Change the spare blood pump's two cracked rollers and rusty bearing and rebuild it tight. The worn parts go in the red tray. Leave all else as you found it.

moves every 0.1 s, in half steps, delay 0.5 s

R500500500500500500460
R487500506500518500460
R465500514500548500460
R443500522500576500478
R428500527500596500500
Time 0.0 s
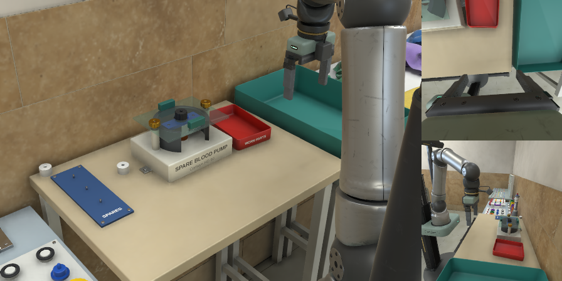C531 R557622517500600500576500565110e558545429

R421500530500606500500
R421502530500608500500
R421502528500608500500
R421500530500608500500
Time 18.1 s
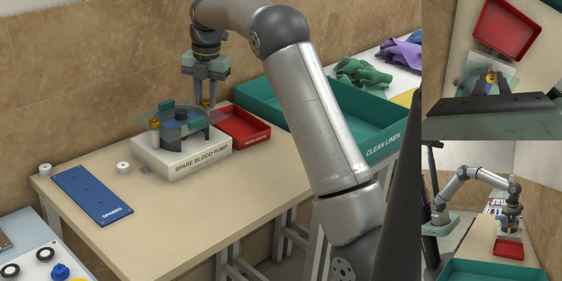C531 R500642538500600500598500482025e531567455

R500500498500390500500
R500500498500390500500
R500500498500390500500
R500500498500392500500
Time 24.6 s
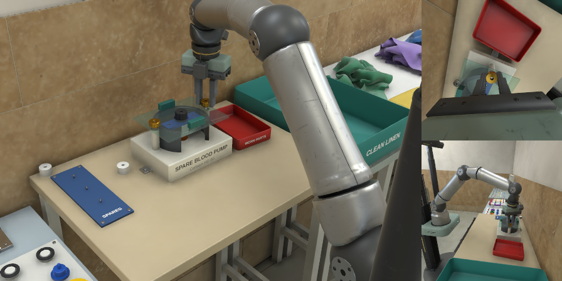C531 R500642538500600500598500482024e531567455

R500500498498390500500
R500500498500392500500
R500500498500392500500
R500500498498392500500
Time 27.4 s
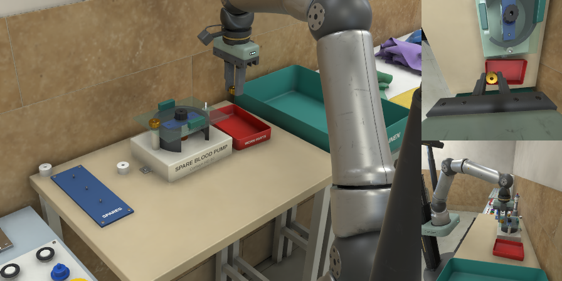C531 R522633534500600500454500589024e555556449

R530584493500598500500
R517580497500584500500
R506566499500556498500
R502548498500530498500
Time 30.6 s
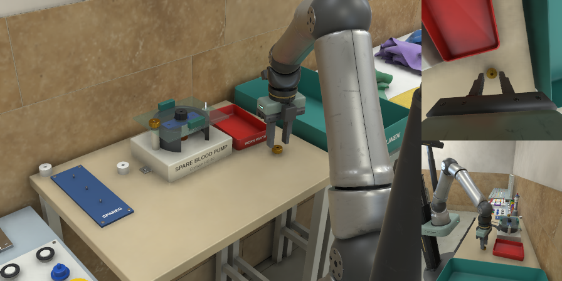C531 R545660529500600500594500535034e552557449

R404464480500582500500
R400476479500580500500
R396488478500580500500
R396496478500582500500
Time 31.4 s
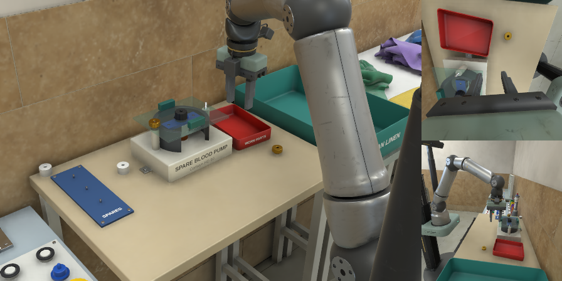C531 R514633522500600500566500425042e536553437

R408508481500572500500
R426514484500558502500
R451524489502542502500
R474532495502524500500
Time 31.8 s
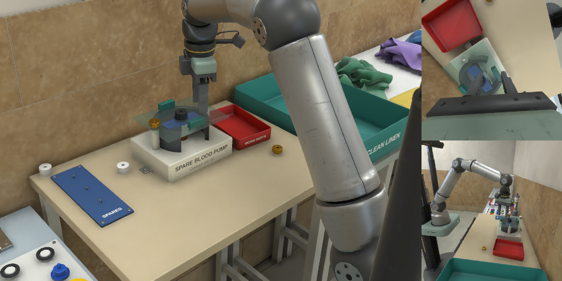C531 R494633518501600500517500402042e528556436

R490538498500510500500
R498530500
R502514502
R502504500500498500460
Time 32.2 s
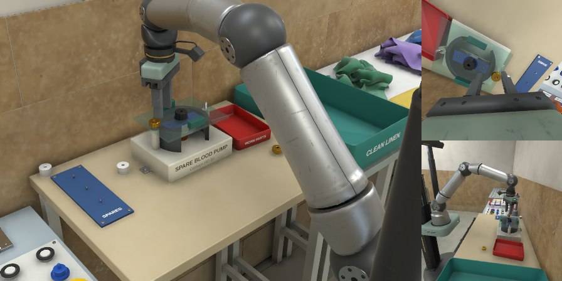C531 R472636513500600500461500408042e515562435

R500502500500498500460
R500500500500500500460
hold
hold
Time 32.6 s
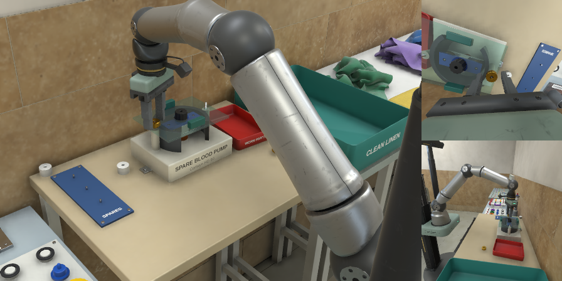C531 R470642513500600500454500411042e513564436

hold
R500500500500454500500
R500500500500408500500
R500500500500392500500
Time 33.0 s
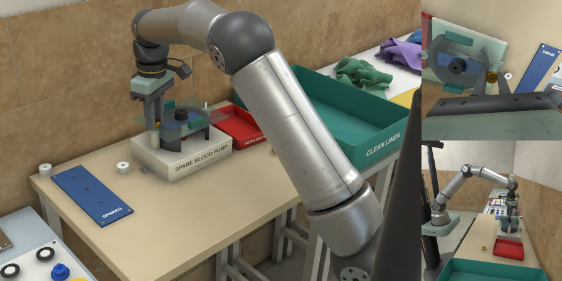C531 R470643513500600500455500411024e513564436

R500500502500392500500
R500500500500392500500
R500500500500392500500e527496519
R500500500500390500500
R500500500500390500500
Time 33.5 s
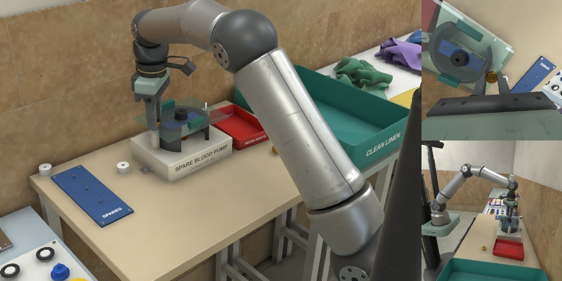C531 R470643513500600500498500400024e516563438

R500500500500392500500
R500500500500392500500
R500500500498392500500
R500500500498392500500
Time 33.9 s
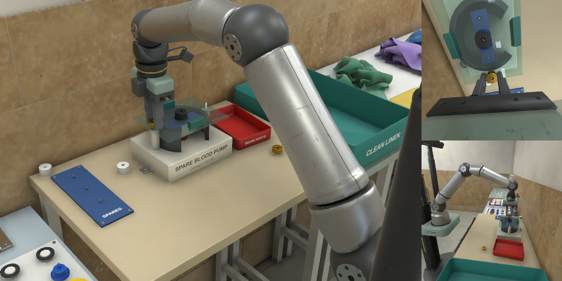C531 R470643513500600500572500431024e521562441

R500500500498392500500
R500500500498392500500
R500500500500390500500
R500500500500392500500
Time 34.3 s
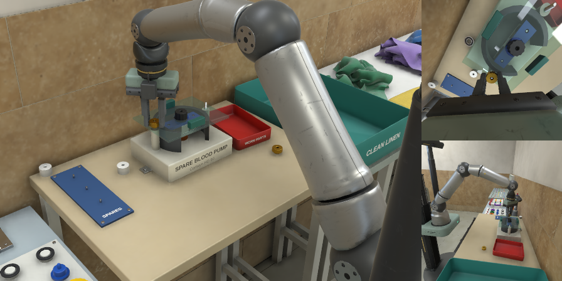C531 R470643513500600500600500507024e525562444

R500500500498392500500
R500500500498392500500
R500500500500392500500
R500498500500392500500
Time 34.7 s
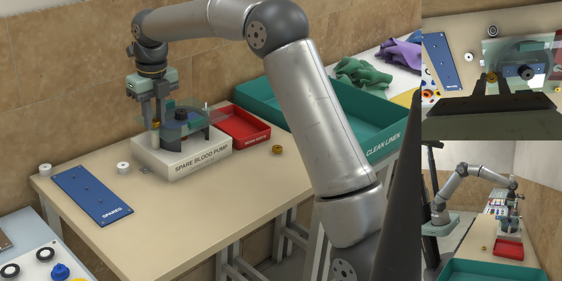C531 R470643513500600500570500572024e528562447

R500498500498392500500
R500498502498390500500
R500498502500392500500
R500498502500400500500
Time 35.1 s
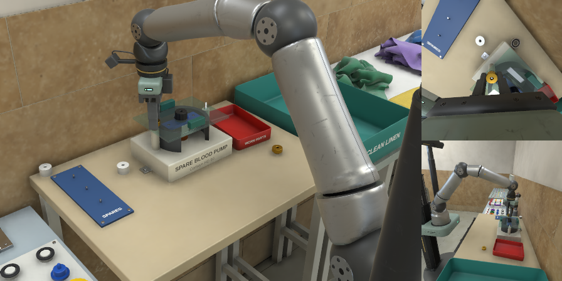C531 R470643513500600500494500600024e532563450

R500498502500438500500
R500498502500478500500
hold
hold
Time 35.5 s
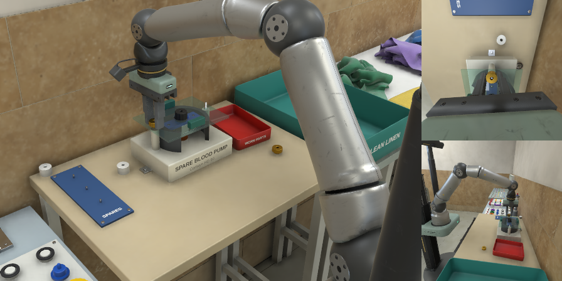C531 R470643513500600500416500554024e536564454

R500500500500500500500
hold
hold
hold
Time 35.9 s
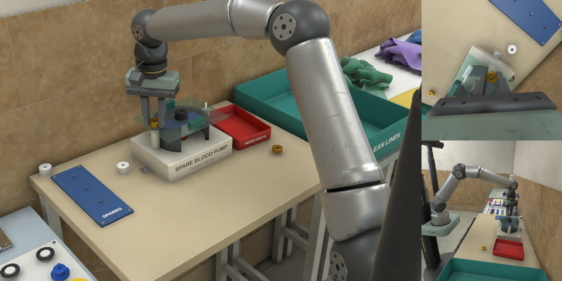C531 R470643513500600500402500518024e538565456

R500500500500502500511
hold
R500500500500504500500
R500500500500538500500
R500500500500582500500
R500498500500604500500
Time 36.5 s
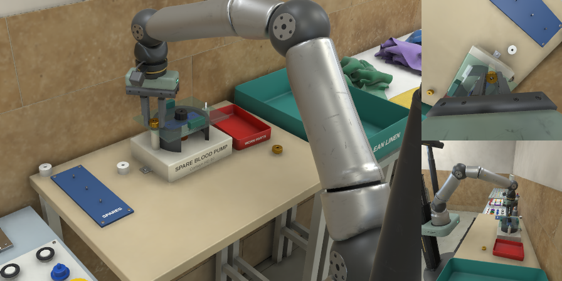C531 R470643513500600500402500517025e538565456

R500500500500608500500
R500500500500608500500
R500500500500608500500
R500500500500608500500
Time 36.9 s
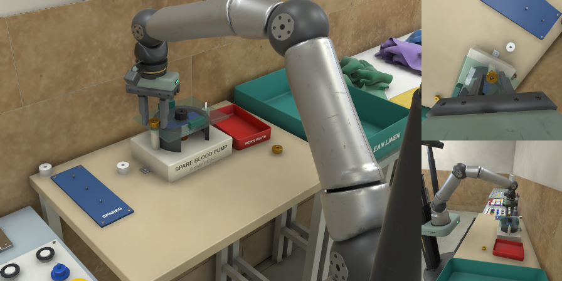C531 R470643513500600500412500547035e536564454

R500500500500608500500
R500500500500608500500
R500500500500608500500
R500500500500608500500
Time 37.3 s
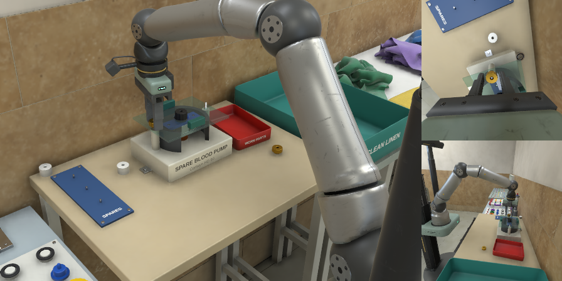C531 R470642513500600500466500594035e533563451

R500500500500608500500
R500500500500608500500
R500500500500608500500
R500500500500608500500
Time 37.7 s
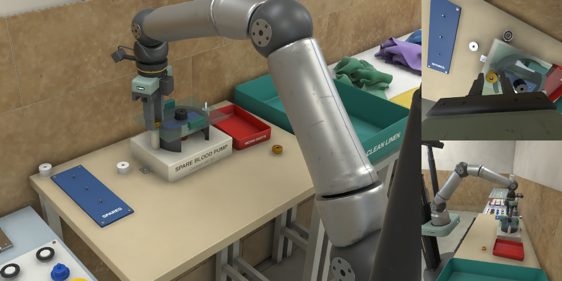C531 R470643513500600500555500583035e528562447

R500500500500608500500
R500500500500608500500
R500500500500608500500
R500500500500608500500
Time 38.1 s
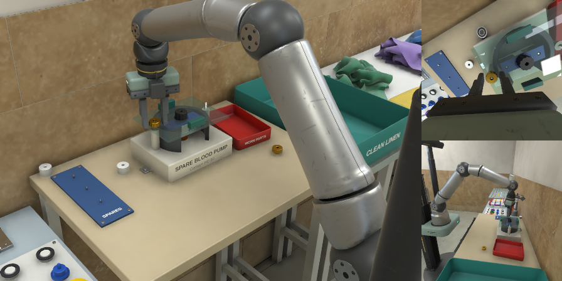C531 R470643513500600500599500515035e524562443

R500500500500608500500
R500500500500610500500
R500502500500608500500
R500500500500608500500
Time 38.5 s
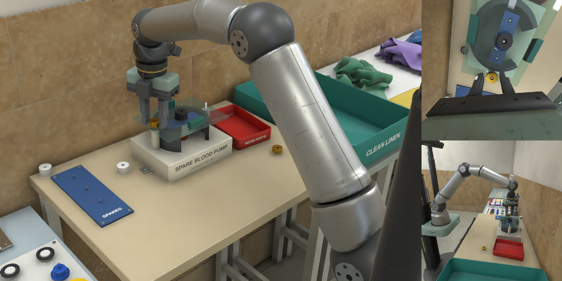C531 R470642513500600500578500437035e520562440

R500500500500606500500
R500500500500570500500
R500500500500528498500
hold
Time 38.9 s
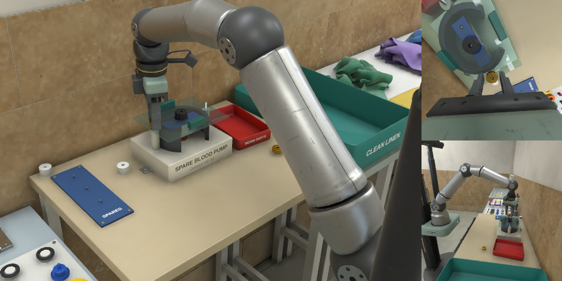C531 R470643513500600500506500400035e516563437

R500500500500498500465
hold
hold
R500500500500500500500
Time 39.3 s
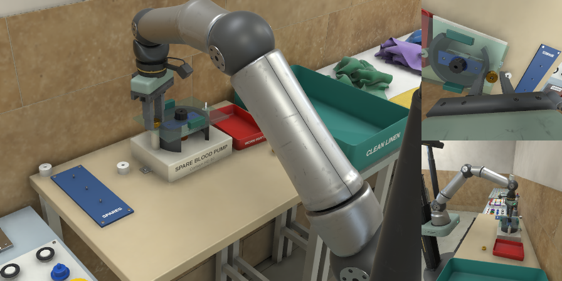C531 R470642513500600500454500411035e513564435

R500500500500498500500
R500500500500462500500
R500500500500418500500
R502500500500396500500
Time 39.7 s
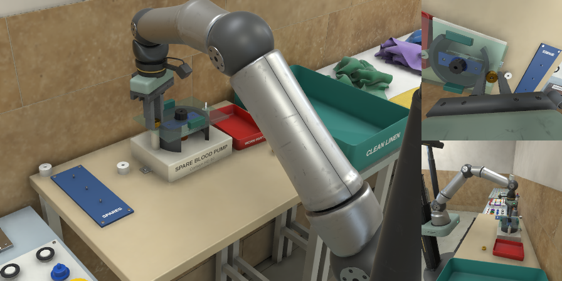C531 R470642513500600500455500411026e513564435

R502500500500392500500
R502500500500392500500
R500500500500392500500
R500500500500392500500
R500500502500392500500
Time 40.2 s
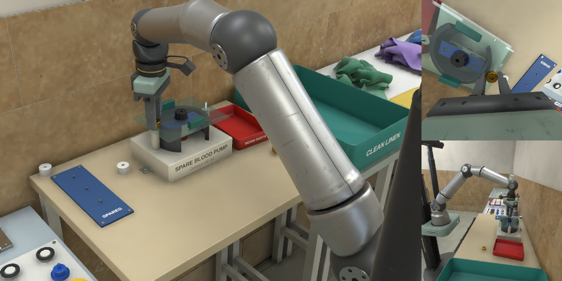C531 R470642513500600500484500401026e514563436

R502500502498392500500
R500500502498392500500
R500500502500392500500
R500500502500390500500
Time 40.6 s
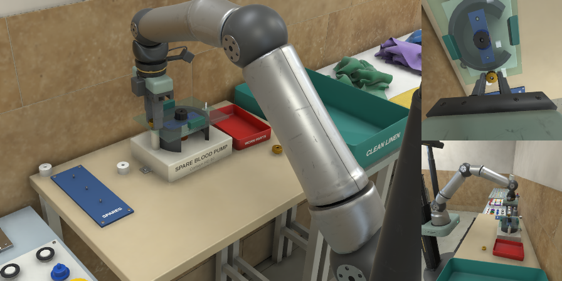C531 R470642513500600500570500428026e520562440

R500500502500390500500
R500500502500392500500
R500500502500392500500e525502521
R500500502500392500500
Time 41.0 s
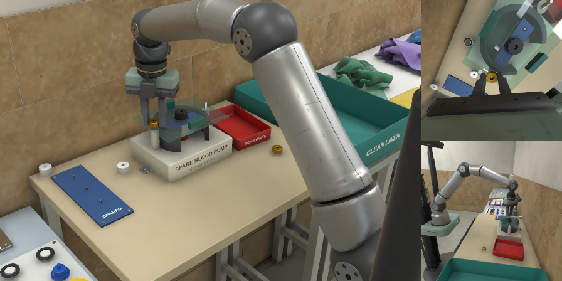C531 R470642513500600500600500503026e524562443

R500500502500392500500
R500500502500392500500
R500500502498390500500
R500500502498390500500
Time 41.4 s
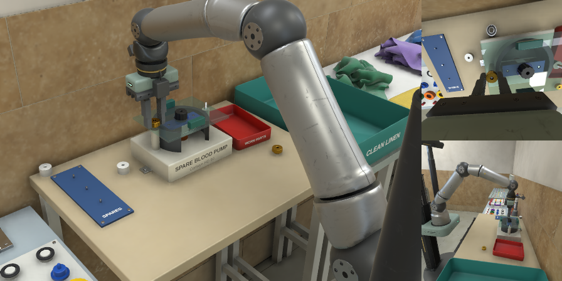C531 R470642513500600500572500569026e527562446

R500500500500392502500
R500500500500392502500
R500500500500392500500
R500500500500394500500
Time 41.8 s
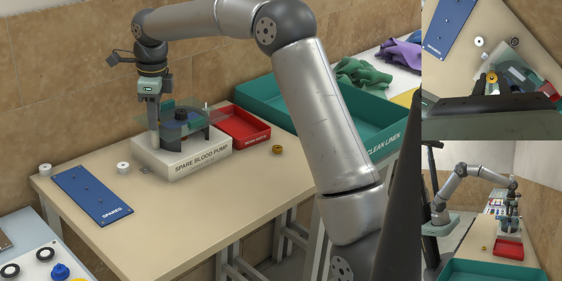C531 R470642513500600500487500599026e532563450

R500500500500428500500
R500500500500472500500
hold
hold
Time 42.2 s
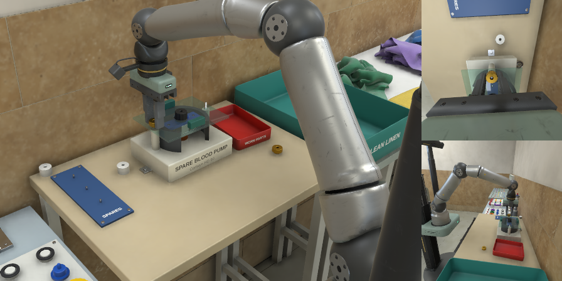C531 R470642513500600500418500557026e536564454

R500500500500502500510
hold
R500500500500500500500
hold
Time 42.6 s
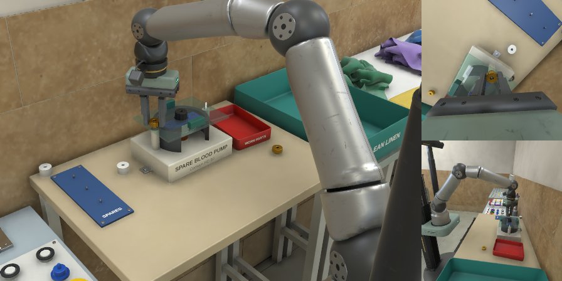C531 R470642513500600500402500518026e538565455

R500500500500518500500
R500500500500560500500
R500500500500594500500
R500500500500606500500
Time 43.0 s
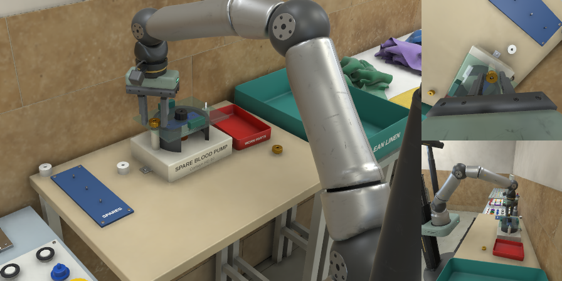C531 R470642513500600500402500518036e538565455

R500500500500608500500
R500500500500608500500
R500500500500608500500
R500500500500608500500
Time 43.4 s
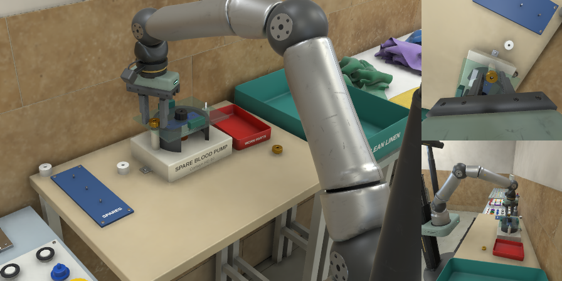C531 R470642513500600500412500547036e537564454

R500500500500610500500
R500500500500608500500
R500500500500608500500
R500500500500608500500
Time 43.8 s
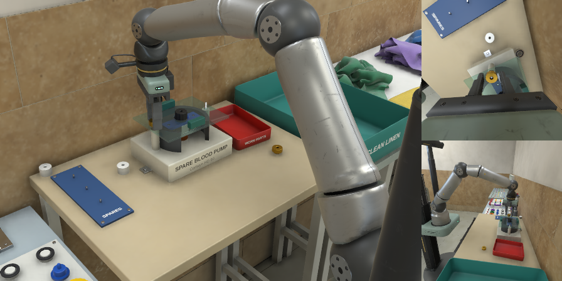C531 R470642513500600500485500599036e532562450

R500500500500608500500
R500500500500608500500
R500500500500608500500
R500500500500608500500
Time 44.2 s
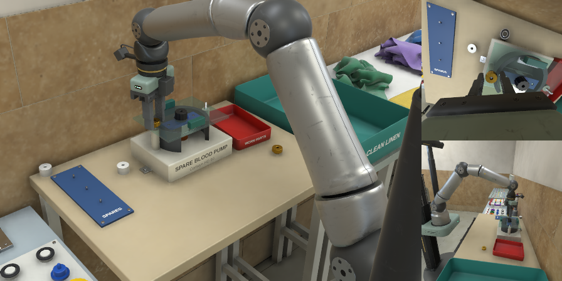C531 R470642513500600500564500577036e528562446

R500502500500610500500
R500502500500610500500
R500500500500608500500
R500500500500608500500
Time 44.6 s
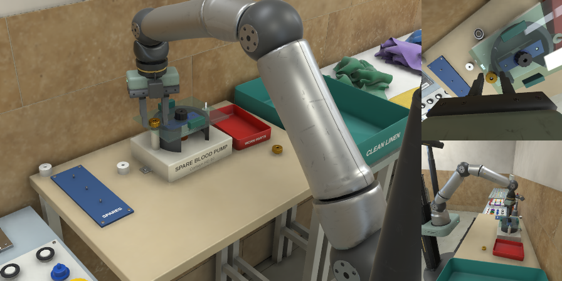C531 R470642513500600500599500515036e525562444

R500500500500608500500
R500500500500608500500
R500500500500608500500
R500502500500608500500
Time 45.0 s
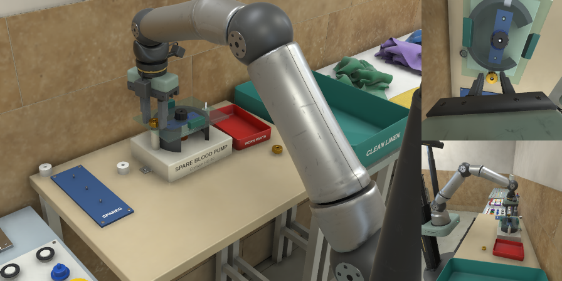C531 R470642513500600500571500429036e519562440

R500500500500592500500
R500500500500548500500
R500500500500512498500
hold
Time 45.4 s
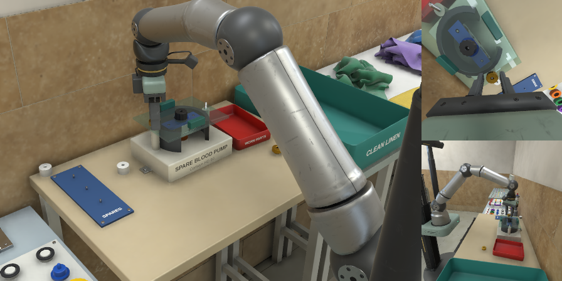C531 R470642513500600500495500400036e515563437

R500500500500500500464
R500500500
hold
hold
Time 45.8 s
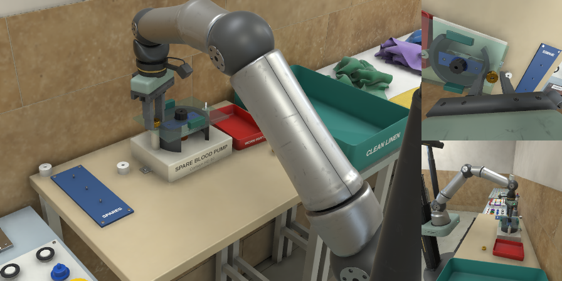C531 R470642513500600500455500411036e513564436

R500500500500482500500
R500500500500440500500
R500500500500406500500
R500500500500394500500
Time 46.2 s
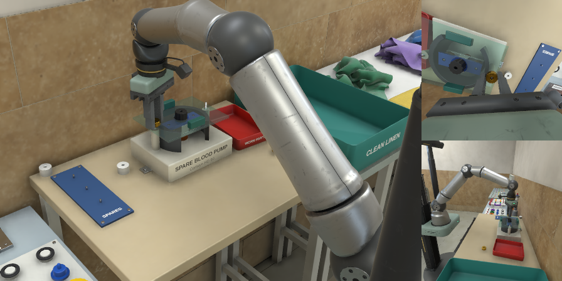C531 R470642513500600500454500411025e512564435

R500500500500392500500
R500500500500392500500
R500500500500390502500
R500500500498390502500
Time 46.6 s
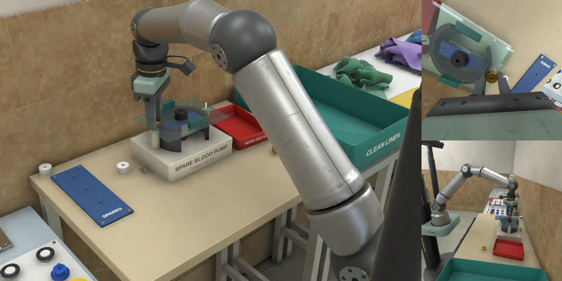C531 R470642513500600500483500401025e514564436

R500500502500392500500
R500500502500392500500
R500500502500392500500
R500500502500390500500
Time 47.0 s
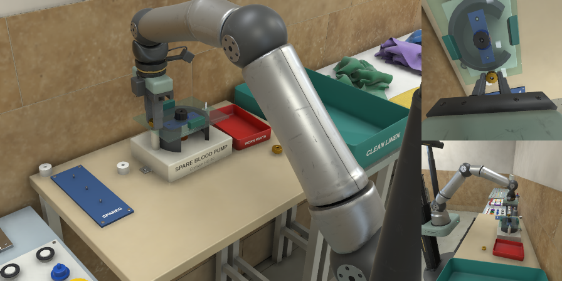C531 R470642513500600500569500428025e519562440

R500500502500390500500e525500519
R500500502500392500500
R500500502500392500500
R500500502500392500500
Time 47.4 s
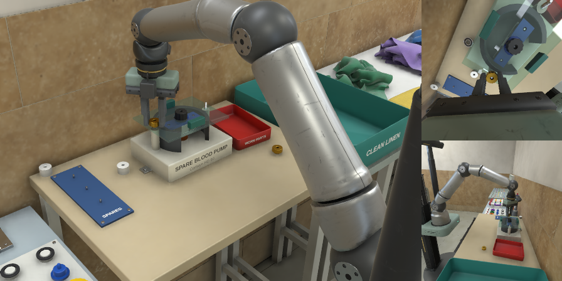C531 R470642513500600500600500503025e523562443

R500500502500392500500
R500500502500392500500
R500500502500390500500
R500500500498390500500
